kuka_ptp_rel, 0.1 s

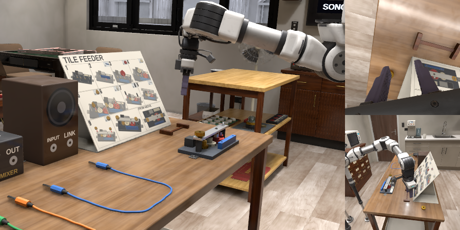R joints -22 105 96 93 80 84 90, 749 -217 129, 7 3 -100, -34 94 1, 42. Torso joints 615. Base. Camera 248 1200 373, 35 -91 -22, -93 -37 5

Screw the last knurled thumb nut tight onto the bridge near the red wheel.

PTP_REL {A1 3.76, A2 -1.14, A3 2.42, A4 -6.23, A5 0.40, A6 0.35, A7 -8.97}
